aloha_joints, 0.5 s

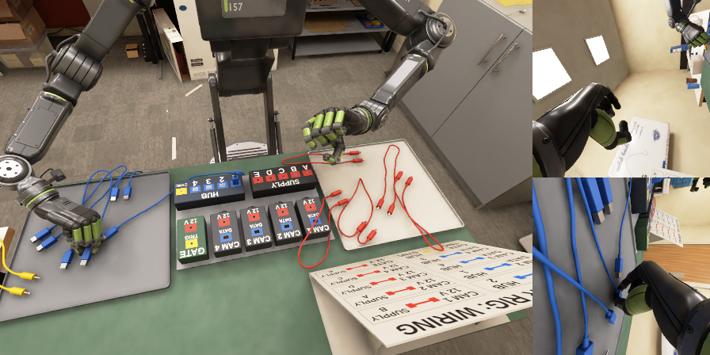R joints 18 49 -8 56 106 -61 -140, 520 -478 17, 68 -7 -73, 11 99 0, 2, tips 15 36 124, 15 60 126, 7 44 71, -10 40 64, -21 40 57. L joints 54 52 -83 104 -128 -32 135, 513 55 253, 85 -51 -10, 35 71 -61, 14, tips 17 -27 107, 17 -67 108, 6 -43 75, -10 -40 66, -22 -39 60. Torso joints 434. Base. Camera 791 -128 625, -54 15 -82, 20 98 5
[0.936, 0.900, -1.449, 1.820, -2.230, -0.560, 2.353, 0.14, 0.017, -0.027, 0.107, 0.017, -0.067, 0.108, 0.006, -0.043, 0.075, -0.010, -0.040, 0.066, -0.022, -0.039, 0.060, 0.312, 0.852, -0.148, 0.977, 1.842, -1.064, -2.439, 0.02, 0.015, 0.036, 0.124, 0.015, 0.060, 0.126, 0.007, 0.044, 0.071, -0.010, 0.040, 0.064, -0.021, 0.040, 0.057, 0.434, 0.000, 0.000, 0.000]

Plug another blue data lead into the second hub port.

[0.935, 0.902, -1.448, 1.823, -2.229, -0.560, 2.351, 0.14, 0.017, -0.026, 0.107, 0.017, -0.067, 0.108, 0.006, -0.043, 0.075, -0.010, -0.040, 0.066, -0.021, -0.039, 0.060, 0.295, 0.878, -0.141, 1.030, 1.835, -1.059, -2.390, 0.00, 0.018, 0.062, 0.113, 0.021, 0.031, 0.113, 0.007, 0.044, 0.066, -0.010, 0.040, 0.058, -0.021, 0.041, 0.053, 0.434, 0.000, 0.000, 0.000]
